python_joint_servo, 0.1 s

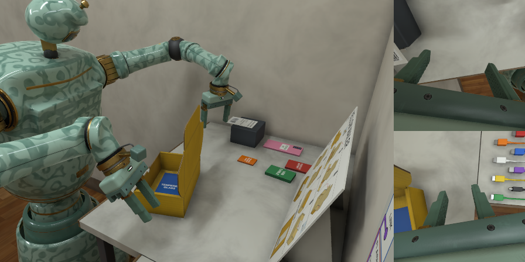R joints 112 54 -100 130 83 -89 101, 536 -202 896, 56 4 -83, 10 -100 2, 40. L joints 123 51 -110 95 137 -109 39, 539 311 903, -9 6 -99, -60 -80 1, 92. Torso joints 200. Base. Camera 802 -641 1335, -30 85 -43, 94 34 1
right.servo_j([1.955, 0.950, -1.744, 2.264, 1.451, -1.552, 1.770])
right.gripper.move(0.040)
left.servo_j([2.150, 0.889, -1.915, 1.653, 2.389, -1.905, 0.689])
left.gripper.move(0.092)
torso.move(0.200)
base.move(0.000, 0.000, 0.000)

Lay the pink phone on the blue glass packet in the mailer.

right.servo_j([1.954, 0.948, -1.744, 2.262, 1.451, -1.552, 1.770])
left.servo_j([2.149, 0.888, -1.915, 1.650, 2.389, -1.905, 0.687])
base.move(0.019, 0.006, -0.020)
